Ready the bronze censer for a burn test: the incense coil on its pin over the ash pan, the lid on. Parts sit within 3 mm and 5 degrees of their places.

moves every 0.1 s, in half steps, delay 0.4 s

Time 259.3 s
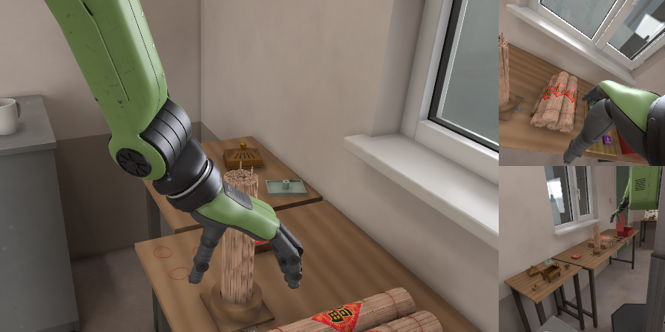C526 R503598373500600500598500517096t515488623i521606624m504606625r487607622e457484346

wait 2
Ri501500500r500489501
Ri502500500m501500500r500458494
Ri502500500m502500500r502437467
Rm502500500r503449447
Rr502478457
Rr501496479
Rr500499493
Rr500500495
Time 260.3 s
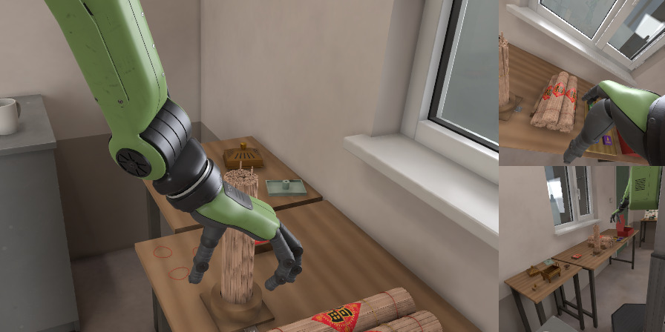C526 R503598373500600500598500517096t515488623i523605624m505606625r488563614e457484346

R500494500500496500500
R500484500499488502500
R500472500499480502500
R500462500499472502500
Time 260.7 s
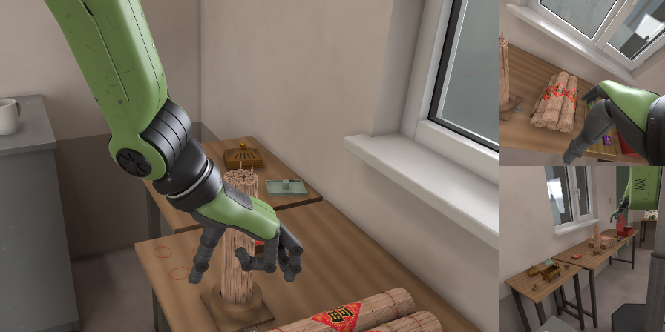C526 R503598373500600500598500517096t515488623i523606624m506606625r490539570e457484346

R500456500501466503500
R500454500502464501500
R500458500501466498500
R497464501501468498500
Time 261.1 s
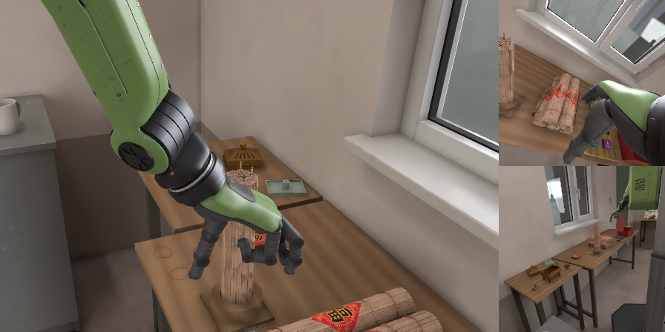C526 R503595373499600499597501525096t515488623i523606624m506606625r490540566e454483343

R499472502501476498500
R500478500501482498500
R500488500500490500500
hold
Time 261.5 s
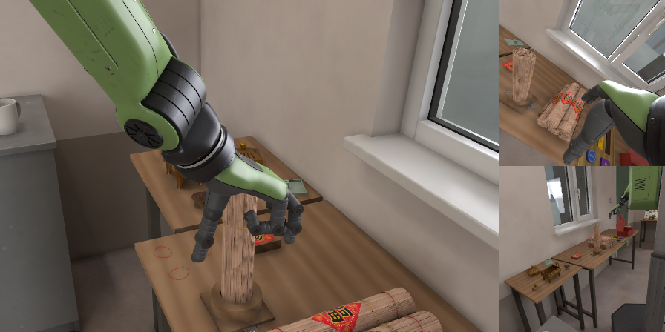C526 R503586372499600500587501549096t515488623i523606624m506606625r490540566e446479336

R500500500500500500500
hold
hold
B500500502
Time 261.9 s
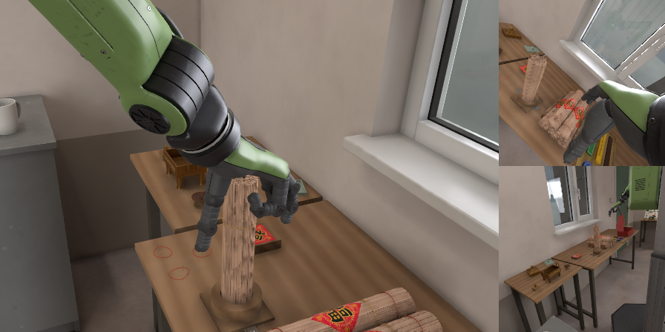C526 R503581373500600500579500561096t515488623i523606624m506606625r490540566e443478333

B500500507
B500500516
B500500524
R501498503 B500500531
B500500538
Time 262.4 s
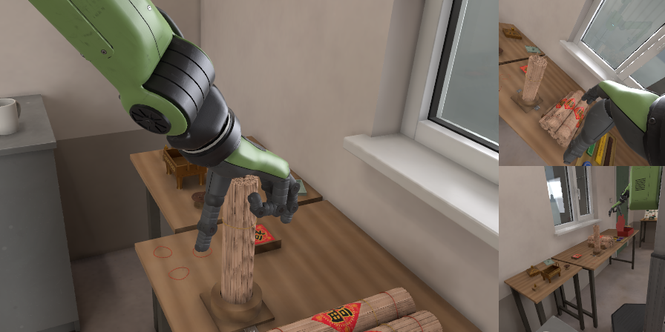C526 R503581373500600500579500561096t515488623i523606624m506606625r490540566e443478333

B500500545
R499500502 B500500551
B500500557
B500500562
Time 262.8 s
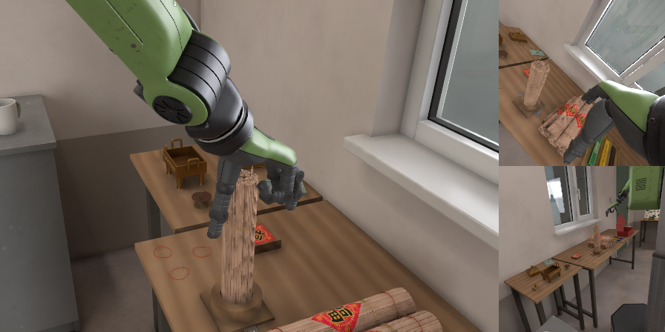C526 R506581382500600500575500566096t515488623i523606624m506606625r490540566e449478338

B500500567
B500500572
R499498502 B500500576
B500500578
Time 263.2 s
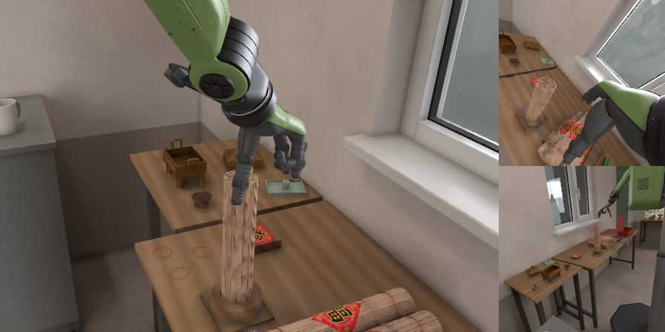C526 R511581404500600500564500577096t515488623i523606624m506606625r490540566e461478352

B500500581
B500500583
B500500583
B500500583
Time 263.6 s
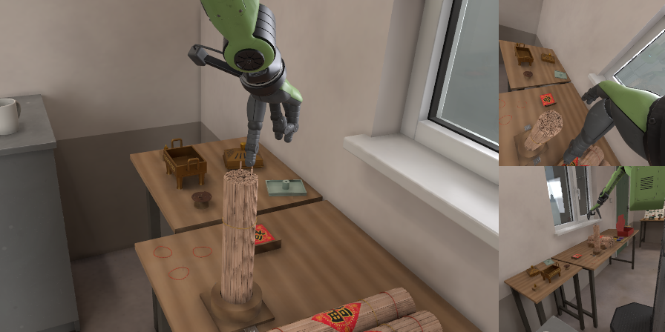C526 R512581435500600500546500589096t515488623i523606624m506606625r490540566e474478374

B500500583
R498500499 B500500583
B500500581
B500500578
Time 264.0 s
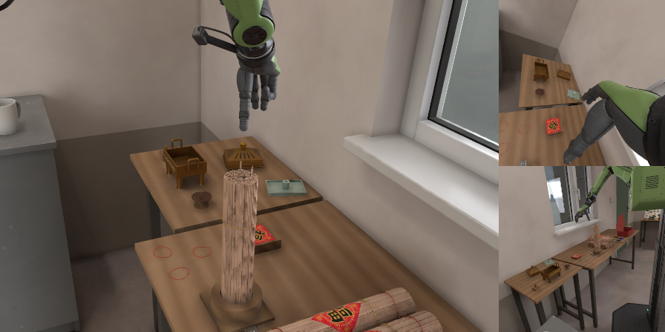C526 R504581471500600500523500597096t515488623i523606624m506606625r490540566e483478403

B500500574
B500500570
B500500565
B500500560
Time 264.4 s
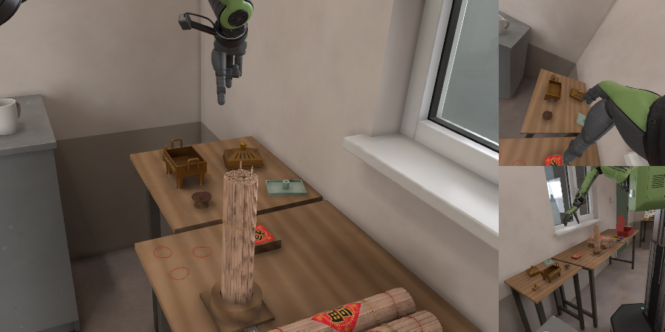C526 R488581504500600500498500600096t515488623i523606624m506606625r490540566e484478432

B500500555
B500500550
B500500542
B500500535
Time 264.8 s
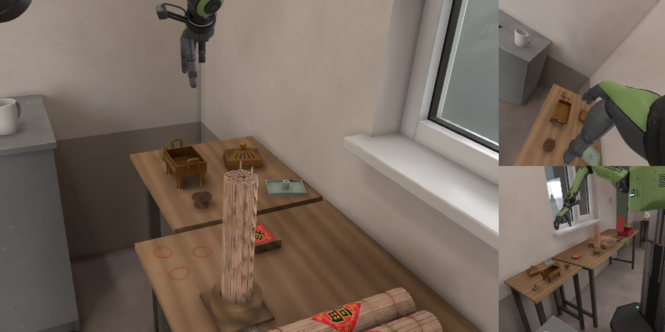C526 R468581529500600500476500597096t515488623i523606624m506606625r490540566e480478458

R503500499 B500500528
B500500521
B500500513
hold
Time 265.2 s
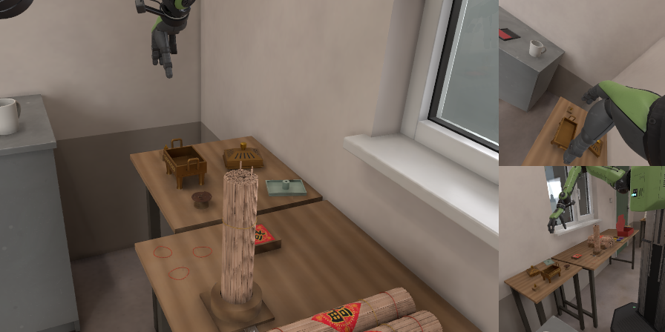C526 R451581543500600500462500592096t515488623i523606624m506606625r490540566e473478475

B506500500
B517500496
B531500493
B543500491
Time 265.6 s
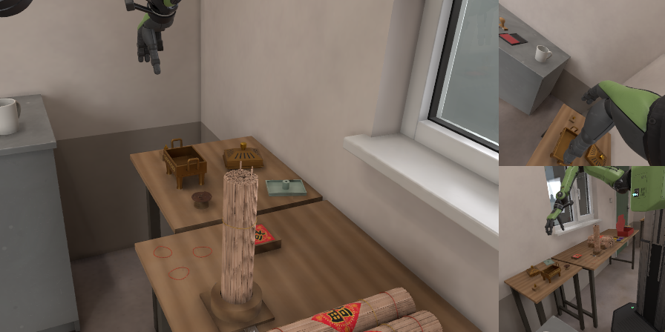C526 R443581549500600500456500590096t515488623i523606624m506606625r490540566e470478482

B552499489
B558499488
B562499488
B562499489
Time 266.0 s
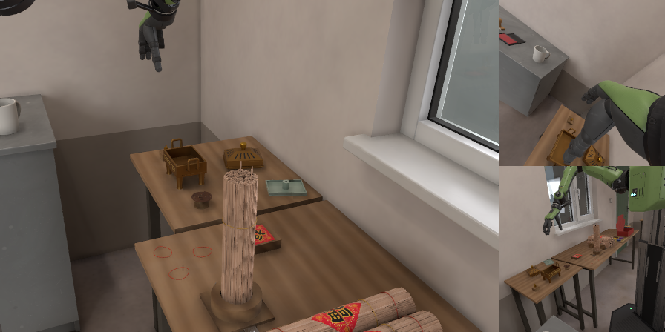C526 R444580554500600501456499590096t515488623i523606624m506606625r490540566e470478488

B559499489
B553500490
B545500491
B533500493
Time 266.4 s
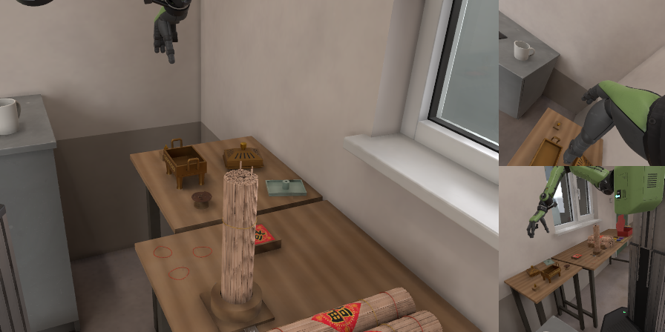C526 R449581577500600500460500591096t515488623i523606624m506606625r490540566e473478509

B520500495
hold
hold
hold
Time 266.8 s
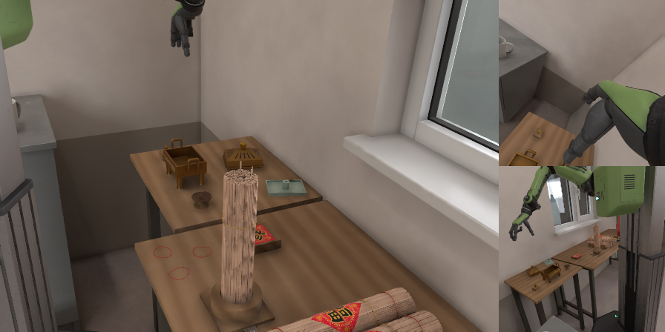C526 R457582599499600500462500593096t515488623i523606624m506606625r490540566e476478529

hold
hold
hold
hold
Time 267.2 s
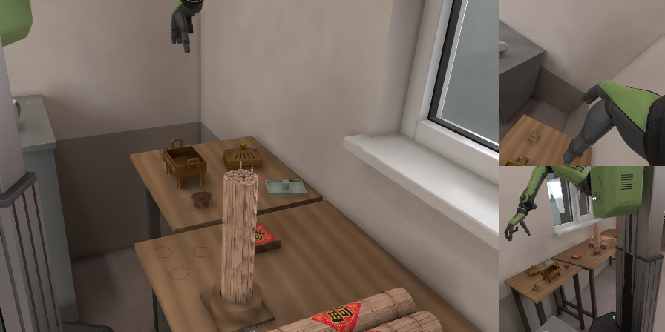C526 R456581602500600500463500593096t515488623i523606624m506606625r490540566e478478533

hold
hold
hold
R503500503506506500500t500505501i500492501m500495500
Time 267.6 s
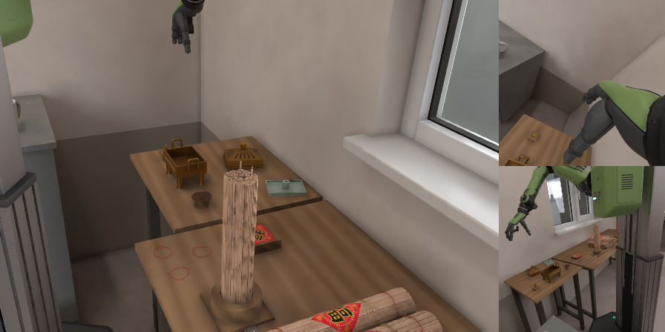C526 R456581602500600500463500593096t515488623i523606624m506606625r490540566e478478533

R512500503513512499500t500512501i500485501m500488500
R521502502518518499500t500511501i501486501m500488500
R528500501522522499500t500513500i501489500m500488500
R529500497525526497500t500512500i500489500m500488500
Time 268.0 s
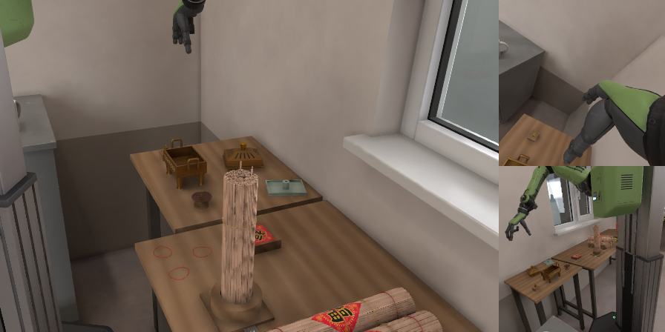C526 R457581602500600500463500593096t515488623i523606624m506606625r490540566e478478533

R528500495524528495500t500512500i500489500m500488500
R530500491521530496500t500513500i500489500m500488500
R533500488519530495500t500511500i500490500m500488500
R537502483518532494500t500510500i500494500m500493500
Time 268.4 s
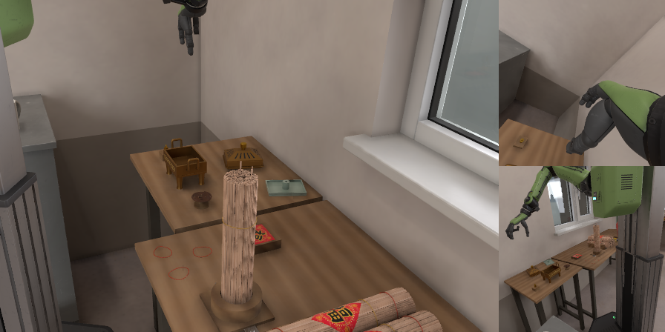C526 R461581603502599513475488596075t515501624i524589626m506593625r490540566e484483526

R539502480515532495500t500502500i500496500m500495500
R538500477515532495500t500502500m500497500
R539500475513534495500t500502499i500497499m500498499
R540500471511534494500t501515497i499492498m500493498r500500498
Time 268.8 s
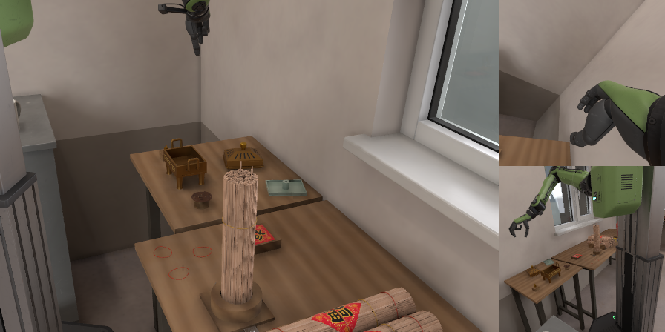C526 R468581602509596528496472596045t515516624i524575626m506578625r490540566e491492516

R541500470510534496500t500503500i500498500m500498500r500500499
R544500467509536495500t501510498i499496499m500494499r500500498
R545500465509536495500t499494501i500505501m500503501r500500501
R543500466508536497500
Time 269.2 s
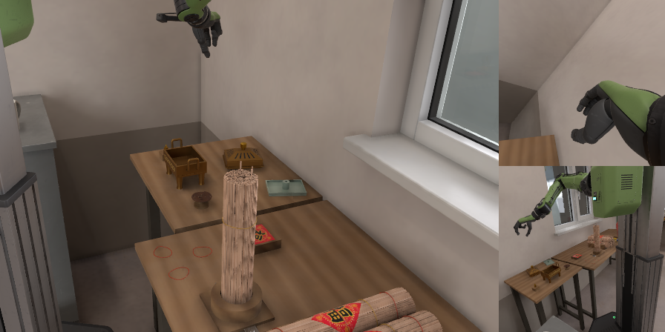C526 R477581597521591535518462590036t515521624i524571625m506572625r490540566e496503507

R545500465506536496500
R547500466506536496500t500497501e499568461
R544500467505536498500e496586453
R545502465506536500500
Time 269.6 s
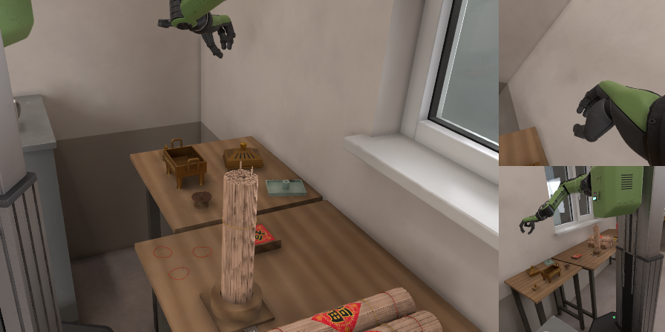C526 R487581590533588534539454580023t516530623i523567624m506567624r490540565e498515499

R548500468506536500500
R547504472504536500500
R545508471504536502500
R546512469505536504500
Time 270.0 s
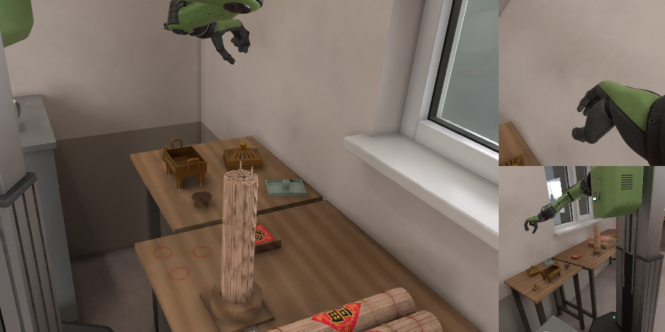C526 R497581582543586528558450564034t515523624i523571625m506571625r490540566e498528491

R546516469505536504500
R543522470504536506500
R541526474503536508500
R541532476502534510500
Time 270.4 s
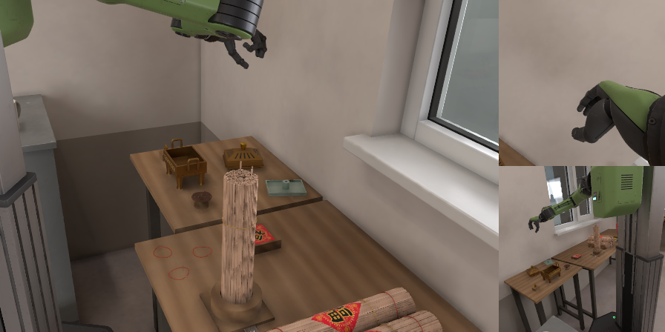C526 R507582575548586519574449544034t515523624i523571625m506571625r490540566e496539487

R538538477504534510500
R535542478503534512500
R535546480503534512500
R532550481503534512500
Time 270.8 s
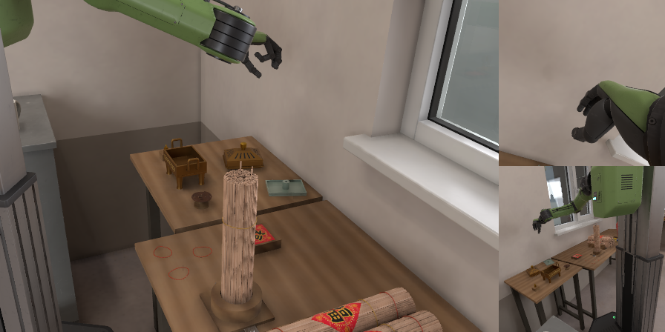C526 R517587568547588509585452521034t515523624i523571625m506571625r490540566e492550487

R529554484503532514500
R527558487505532515500
R526560489505532515500
R524564490505532515500
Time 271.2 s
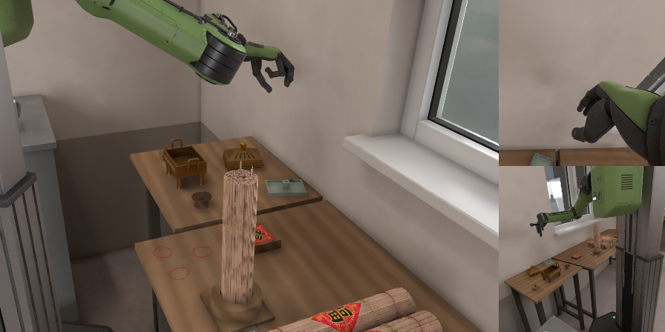C526 R524597563540592500592460496034t515523624i523571625m506571625r490540566e487561490

R523566492506532516500
R520568493507532514500
R518570494507532514500
R513574495507532514500
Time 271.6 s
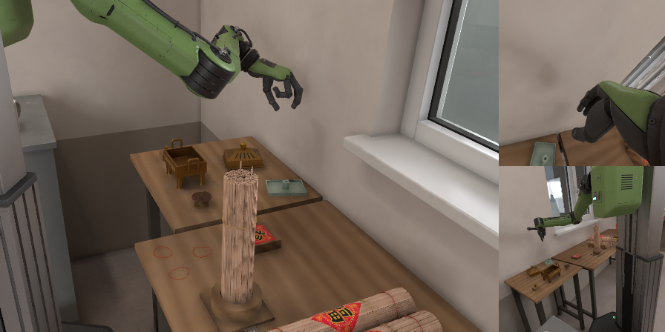C526 R530610560529596494592471473034t515523624i523571625m506571625r490540566e482570496

R509574495507532514500
R502572494506530511500
R499564493506526511500
R497550492503520508500
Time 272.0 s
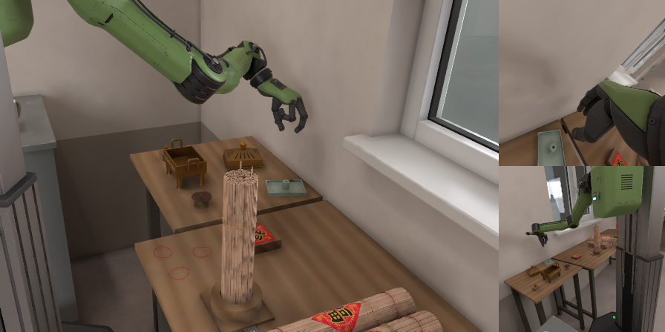C526 R534625559516598493585483450034t515523624i523571625m506571625r490540566e477576506

R496532494502514505500
R495516496501508503500
hold
hold
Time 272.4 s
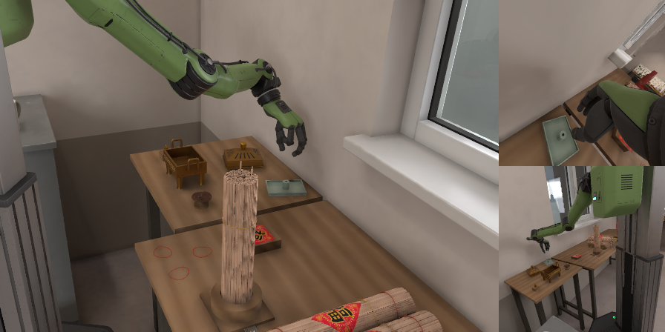C526 R534641558504600495572493431034t515523624i523571625m506571625r490540566e472577518

hold
R500500500
hold
R500510500e500510500
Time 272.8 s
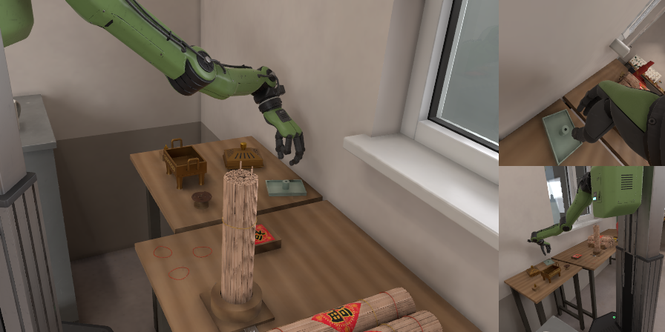C526 R534645557502600496567496426034t515523624i523571625m506571625r490540566e471577521

R500526500e500526500
R500542500e499540502
R499546502e499544502
R499542502e500544500
R499530502e500534500
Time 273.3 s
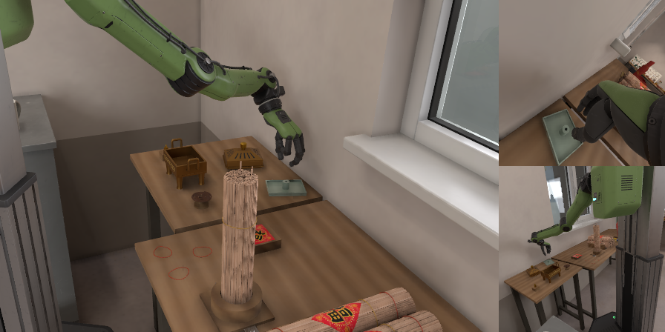C526 R534647557502600496568496426034t515523624i523571625m506571625r490540566e471578521

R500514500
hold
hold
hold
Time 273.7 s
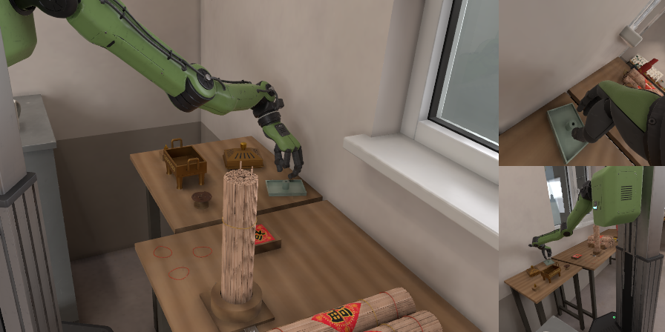C526 R534657557502600496568496426034t515523624i523571625m506571625r490540566e471587521

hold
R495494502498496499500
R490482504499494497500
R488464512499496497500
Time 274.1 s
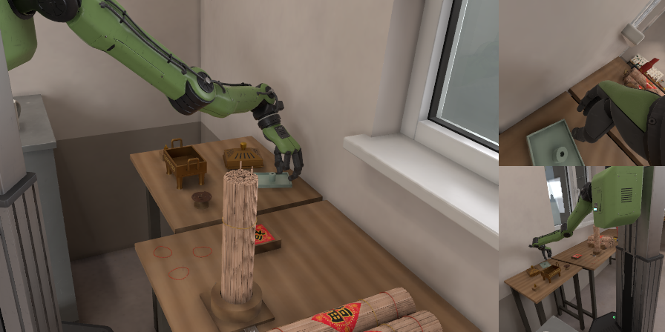C526 R534657557502600496568496426034t515523624i523571625m506571625r490540566e471589521

R487450521499500497500
R480464531502502501500
R473488539507504505500
R474508530507504505500
